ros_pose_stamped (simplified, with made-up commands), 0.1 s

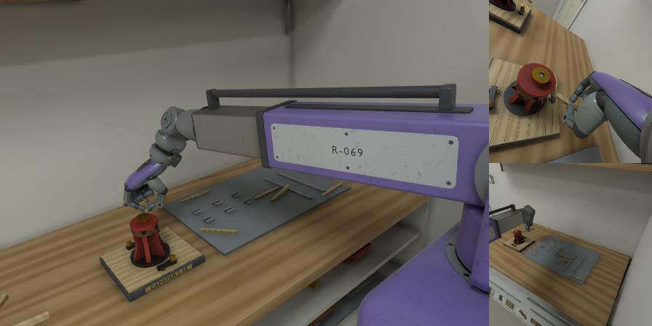R 721 201 91, -1 -3 -100, 49 87 -4, 0, tips 17 38 103, 19 56 103, 7 33 70, -8 28 64, -17 32 56. Base. Camera -27 439 498, 76 -54 -37, -60 -79 -7
pose: {position: {x: 0.7211, y: 0.2009, z: 0.0915}, orientation: {x: -0.253, y: -0.967, z: 0.018, w: 0.001}}
gripper: {position: 0.0000}
thumb: {thumb_x: 0.0174, thumb_y: 0.0380, thumb_z: 0.1033}
index: {index_x: 0.0192, index_y: 0.0565, index_z: 0.1031}
middle: {middle_x: 0.0069, middle_y: 0.0327, middle_z: 0.0701}
ring: {ring_x: -0.0080, ring_y: 0.0285, ring_z: 0.0642}
little: {little_x: -0.0171, little_y: 0.0315, little_z: 0.0563}
base: {forward: 0.0000, left: 0.0000, turn_left: 0.000}

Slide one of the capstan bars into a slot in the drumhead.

pose: {position: {x: 0.7200, y: 0.2023, z: 0.0913}, orientation: {x: -0.253, y: -0.967, z: 0.018, w: 0.001}}
thumb: {thumb_x: 0.0183, thumb_y: 0.0401, thumb_z: 0.1017}
index: {index_x: 0.0201, index_y: 0.0517, index_z: 0.1004}
middle: {middle_x: 0.0069, middle_y: 0.0328, middle_z: 0.0702}
ring: {ring_x: -0.0082, ring_y: 0.0286, ring_z: 0.0626}
little: {little_x: -0.0166, little_y: 0.0312, little_z: 0.0574}
base: {forward: 0.0001, left: -0.0001, turn_left: 0.000}
